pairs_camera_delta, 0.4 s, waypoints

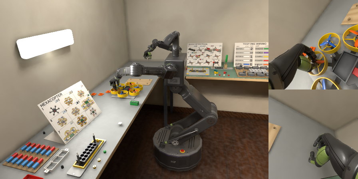R 156 -350 2256, 7 92 39, -77 -20 60, 11, tips 17 29 106, 18 65 108, 6 44 74, -10 40 66, -21 39 59. L -173 -13 1854, 3 90 44, 69 30 -66, 15, tips 15 -31 125, 23 -62 125, 6 -61 125, -10 -40 66, -22 -39 59. Base. Camera 1590, -8 -92 -39

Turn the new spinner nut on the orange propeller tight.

R: position x=-1 y=+0 z=+0 grip=-1 thumb thumb_x=+0 thumb_y=+0 thumb_z=+0 index index_x=-1 index_y=+0 index_z=+0 middle middle_x=+0 middle_y=+0 middle_z=-1 ring ring_x=+0 ring_y=+0 ring_z=+0 little little_x=+0 little_y=+0 little_z=+0 | L: position x=-6 y=+3 z=-5 rotation rx=+0.1 ry=+0.0 rz=+0.0 grip=+1 thumb thumb_x=+0 thumb_y=+0 thumb_z=+0 index index_x=+0 index_y=+0 index_z=+0 middle middle_x=-1 middle_y=-1 middle_z=-1 ring ring_x=+0 ring_y=+0 ring_z=+0 little little_x=+0 little_y=+0 little_z=-1 | base forward=+0 left=+0 turn_left=+0.0
